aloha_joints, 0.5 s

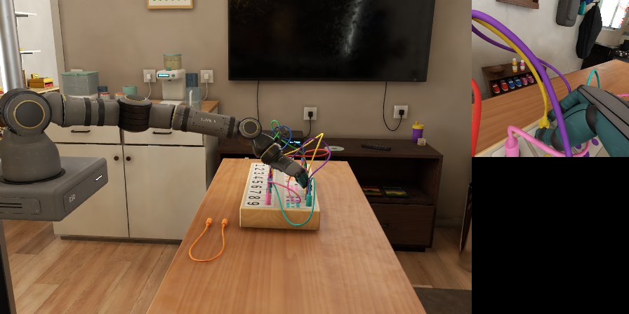R joints -41 94 -78 39 51 36 94, 738 162 76, 52 29 -80, 50 -87 1, 2, tips 14 28 104, 14 47 105, 6 38 53. Torso joints 576. Base. Camera 665 -977 465, -10 96 -26, 99 10 0
[-0.723, 1.646, -1.365, 0.682, 0.890, 0.632, 1.643, 0.02, 0.014, 0.028, 0.104, 0.014, 0.047, 0.105, 0.006, 0.038, 0.053, 0.576, 0.000, 0.000, 0.000]

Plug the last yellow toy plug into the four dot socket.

[-0.725, 1.637, -1.360, 0.685, 0.888, 0.642, 1.633, 0.16, 0.013, 0.020, 0.105, 0.012, 0.059, 0.106, 0.005, 0.036, 0.061, 0.576, 0.000, 0.000, 0.000]
